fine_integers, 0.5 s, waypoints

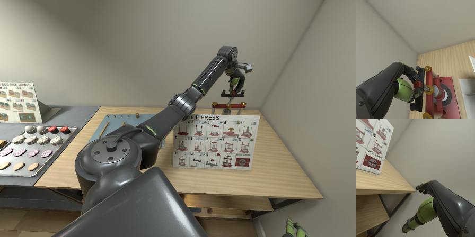R 368 -134 71, 58 0 -81, 81 -1 58, 96, tips 15 -12 123, 21 106 124, 4 106 125, -13 107 122, -28 104 102. L 678 330 310, 0 0 -100, -98 17 0, 17, tips 17 -32 124, 24 -63 125, 7 -64 125, -10 -40 61, -21 -40 55. Base. Head 51 43. Camera 76 66 647, 46 57 -68, 78 -63 0
36776,-13407,7149,18803,18511,6027,9600,1494,-1208,12305,2112,10568,12423,395,10635,12531,-1255,10672,12162,-2815,10438,10222,67834,33035,30987,20180,-24076,33,1698,1658,-3180,12401,2412,-6328,12479,652,-6428,12507,-1005,-4001,6079,-2111,-3975,5491,0,0,0,8951,7423

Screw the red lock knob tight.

36772,-13416,7150,18818,18510,6045,9600,1492,-1200,12307,2112,10562,12425,393,10631,12533,-1256,10666,12164,-2815,10434,10224,67863,32962,31078,17936,-25763,96,192,1558,-4662,11909,2292,-5657,12289,551,-5715,12207,-1002,-4094,5690,-2136,-4060,5219,-1,2,3,8922,7409
